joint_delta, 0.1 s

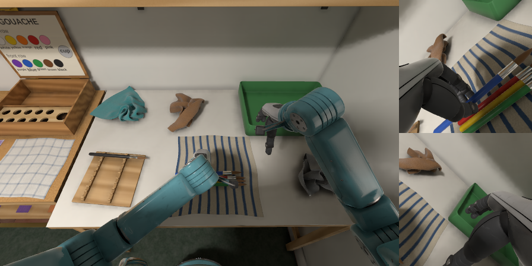R joints 27 23 -25 122 14 -98 33, 467 -189 211, 0 0 -100, 100 0 0, 96, tips 15 -12 123, 21 106 124, 4 106 125. L joints 21 1 -53 96 -15 -83 54, 417 -12 63, -1 0 -100, -100 -1 1, 7, tips 15 -34 124, 21 -56 126, 4 -56 125. Torso joints 381. Base. Head 0 52. Camera 120 0 651, 62 0 -78, 0 -100 0

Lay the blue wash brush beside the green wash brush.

L501482491470486516511493t502483494i499511496m500505498 B500500500
